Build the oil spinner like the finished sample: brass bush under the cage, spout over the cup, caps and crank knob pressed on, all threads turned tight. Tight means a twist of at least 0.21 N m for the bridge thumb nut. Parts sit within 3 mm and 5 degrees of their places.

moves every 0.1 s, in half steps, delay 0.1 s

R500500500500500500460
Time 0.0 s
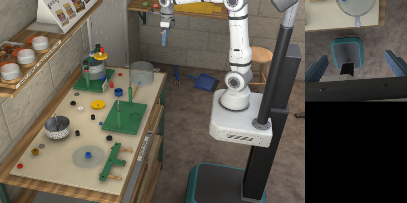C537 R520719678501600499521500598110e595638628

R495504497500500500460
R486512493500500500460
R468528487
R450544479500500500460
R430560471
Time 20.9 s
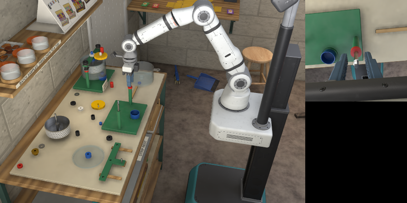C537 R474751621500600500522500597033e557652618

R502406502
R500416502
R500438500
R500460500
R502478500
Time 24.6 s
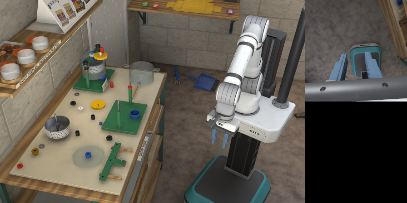C537 R568730483500600501417499556033e603648568

B497533560
R500504493 B497534542
B496533535
R495494507499502498500 B496534528
B496536517
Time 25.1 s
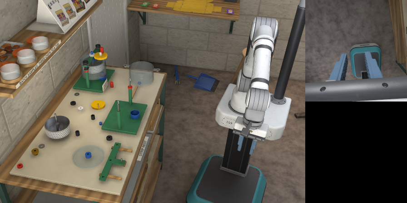C537 R589728477500600500409500542033e612648565

R498504496 B497536510
B502536506
B510537498
B519536489
R495504498500500500500 B526535484
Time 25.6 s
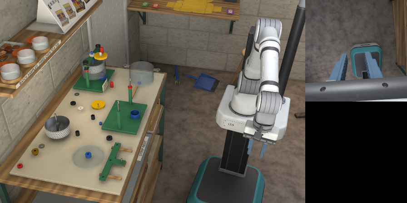C537 R596729471500600500408500538033e614648561

B531535483
B536534482
R500498500 B541534482
B545533483
B547532483
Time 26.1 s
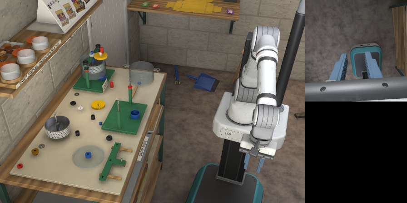C537 R588729453500600500408500538033e607648544

B546532483
B545531482
B542531482
B538530482
B533530482
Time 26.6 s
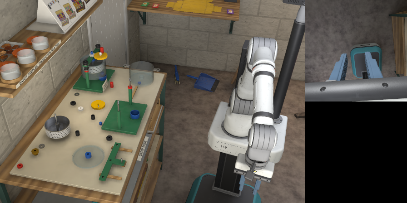C537 R580729430500600500407500538033e598648521

B527530481
B519529481
B510529481
hold
hold
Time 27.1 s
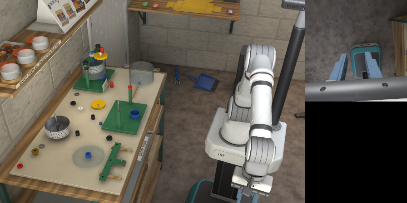C537 R576729418500600500407500538033e593648508

hold
hold
hold
hold
hold
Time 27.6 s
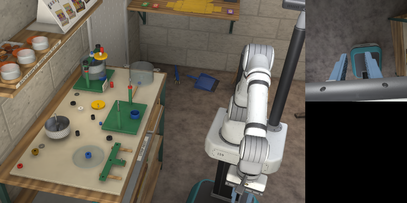C537 R572729420500600500408500540033e592648508

hold
B500500499
B501500496
B501500490
B500500484
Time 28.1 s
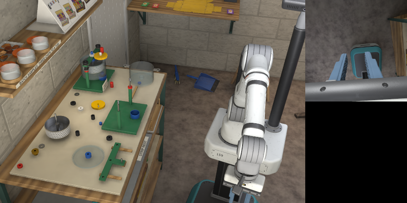C537 R570729418500600500409500541033e591648507

B503500471
R496500502 B506499459
B509499447
B511499436
R498500501 B514497426
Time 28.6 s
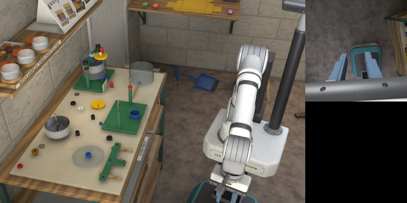C537 R558729419500600500412500548033e586648506

B515496416
R497500499 B517496408
B518494401
R498498501 B520492397
B521490394
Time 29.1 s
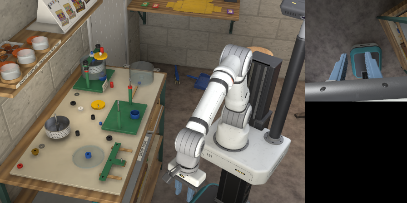C537 R523729426500600500425500566033e571648504

R497502500500502500500 B521489392
R501500501 B522486396
B523483401
B523481399
B524478400
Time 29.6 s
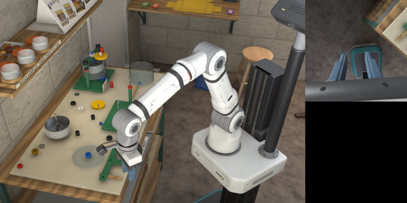C537 R478729449500600500451500587033e550648508

B524475402
B523474401
B522471402
B523467409
B521465410
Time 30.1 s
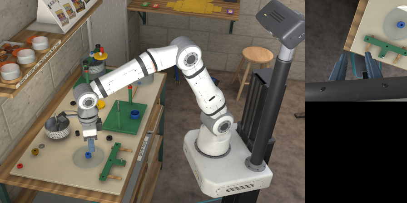C537 R443729483500600500481500598033e529648516

B519463411
B520459423
B518457431
B515456433
B513453443
